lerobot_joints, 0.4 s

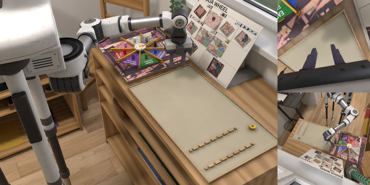R joints -73 83 84 96 96 98 -103, 720 230 84, -1 1 -100, 99 -16 -1, 40. Torso joints 606. Base. Camera 243 -871 939, 19 74 -65, 96 -29 -4
{"j1.pos": -73.1, "j2.pos": 83.0, "j3.pos": 83.5, "j4.pos": 96.1, "j5.pos": 96.5, "j6.pos": 97.7, "j7.pos": -103.3, "grip.pos": 36, "t1.pos": 606.0, "forward.pos": 0.0, "left.pos": 0.0, "turn_left.pos": 0.0}

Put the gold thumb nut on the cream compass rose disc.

{"j1.pos": -59.0, "j2.pos": 83.5, "j3.pos": 83.9, "j4.pos": 94.7, "j5.pos": 96.0, "j6.pos": 97.1, "j7.pos": -115.6, "grip.pos": 36, "t1.pos": 606.0, "forward.pos": -0.1, "left.pos": 0.0, "turn_left.pos": 0.0}
